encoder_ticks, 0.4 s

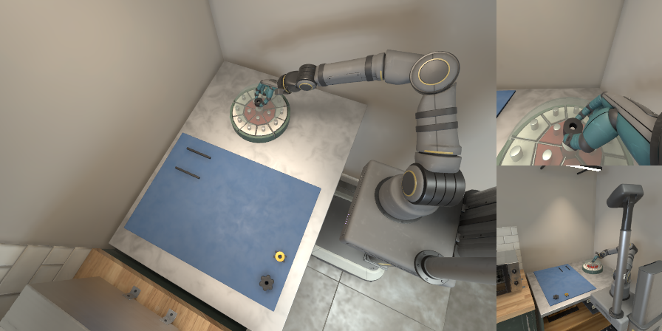R joints 70 57 61 93 -65 14 62, 612 -160 108, 34 49 -80, 82 -57 1, 16, tips 13 19 105, 12 56 105, 6 38 53. Torso joints 581. Base. Camera 342 320 855, 24 -28 -93, -90 -43 -10
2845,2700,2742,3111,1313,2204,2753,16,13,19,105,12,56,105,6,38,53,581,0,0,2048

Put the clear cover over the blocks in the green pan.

2829,2700,2711,3114,1304,2178,2768,0,14,32,101,14,44,102,6,38,53,581,0,0,2048
